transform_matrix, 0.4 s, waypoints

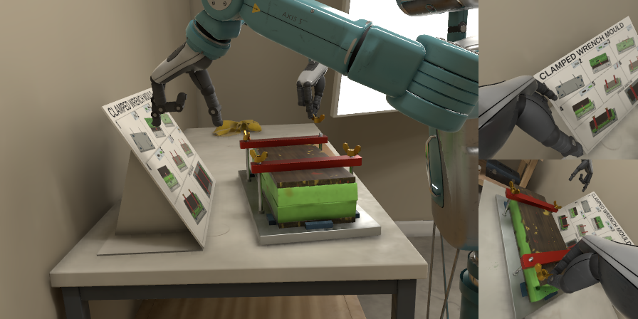R 459 -41 979, 0 -1 -100, 46 89 -1, 0, tips 16 39 124, 16 52 126, 6 45 63. L 577 446 1038, 6 -33 -94, -99 -14 -1, 62, tips 15 5 124, 15 -99 125, 6 -43 74. Base. Camera 255 1074 1136, 34 -91 -24, -94 -33 -5
right matrix: -0.889 0.458 -0.003 0.459 0.458 0.889 -0.005 -0.041 0.000 -0.006 -1.000 0.979; gripper: 0.000; thumb: 0.016 0.039 0.124; index: 0.016 0.052 0.126; middle: 0.006 0.045 0.063
left matrix: 0.131 -0.989 0.062 0.577 -0.932 -0.144 -0.334 0.446 0.339 -0.015 -0.941 1.038; gripper: 0.062; thumb: 0.015 0.005 0.124; index: 0.015 -0.099 0.125; middle: 0.006 -0.043 0.074
base: 0.000 0.000 0.000

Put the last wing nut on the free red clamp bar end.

right matrix: -0.963 0.270 -0.005 0.448 0.270 0.963 -0.002 0.003 0.005 -0.003 -1.000 0.988; thumb: 0.020 0.058 0.117; index: 0.020 0.032 0.117; middle: 0.006 0.044 0.063
left matrix: 0.130 -0.989 0.063 0.577 -0.931 -0.144 -0.335 0.446 0.340 -0.015 -0.940 1.038; thumb: 0.015 0.005 0.125; middle: 0.006 -0.044 0.074
